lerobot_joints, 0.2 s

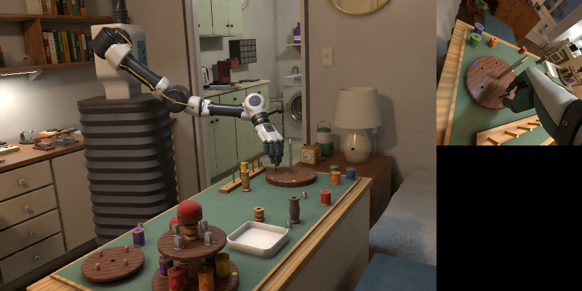R joints 43 -7 41 -39 -66 67, 644 -229 71, -1 -2 -100, 61 -80 1, 6, tips 15 32 124, 16 62 126, 6 44 74, -10 40 66, -21 39 60. Torso joints 446. Base. Camera 750 -1613 479, -21 95 -24, 98 20 -7
{"j1.pos": 42.5, "j2.pos": -6.6, "j3.pos": 40.6, "j4.pos": -39.4, "j5.pos": -65.5, "j6.pos": 67.5, "grip.pos": 6, "thumb_x.pos": 15.2, "thumb_y.pos": 32.1, "thumb_z.pos": 124.4, "index_x.pos": 15.5, "index_y.pos": 61.8, "index_z.pos": 125.8, "middle_x.pos": 6.3, "middle_y.pos": 43.8, "middle_z.pos": 73.9, "ring_x.pos": -9.8, "ring_y.pos": 39.8, "ring_z.pos": 66.2, "little_x.pos": -21.1, "little_y.pos": 38.9, "little_z.pos": 59.8, "t1.pos": 445.6, "forward.pos": 0.0, "left.pos": 0.0, "turn_left.pos": 0.0}

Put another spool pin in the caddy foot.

{"j1.pos": 42.5, "j2.pos": -6.8, "j3.pos": 42.0, "j4.pos": -39.1, "j5.pos": -66.6, "j6.pos": 66.6, "grip.pos": 6, "thumb_x.pos": 15.2, "thumb_y.pos": 32.3, "thumb_z.pos": 124.4, "index_x.pos": 15.3, "index_y.pos": 62.7, "index_z.pos": 126.0, "middle_x.pos": 6.3, "middle_y.pos": 43.8, "middle_z.pos": 74.0, "ring_x.pos": -9.8, "ring_y.pos": 39.7, "ring_z.pos": 66.2, "little_x.pos": -20.7, "little_y.pos": 38.8, "little_z.pos": 59.8, "t1.pos": 445.6, "forward.pos": 0.0, "left.pos": 0.0, "turn_left.pos": 0.0}
